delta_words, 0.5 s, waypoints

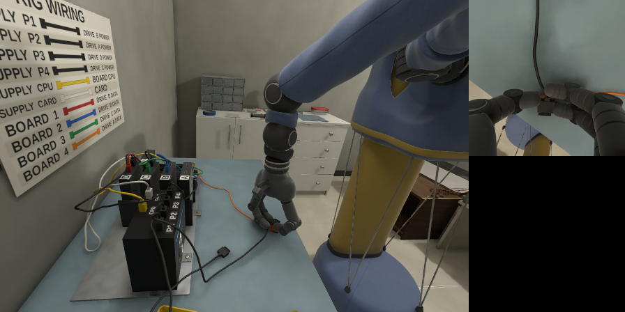R 133 410 453, 6 100 -5, -68 8 73, 10, tips 0 -20 158, 15 6 160, -15 19 160. Base. Camera 1231, 3 41 91, 100 -7 0

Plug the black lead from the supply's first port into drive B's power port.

R left 3 up 19 near 2 close 10t500509496i500492496m500491497 B500500500
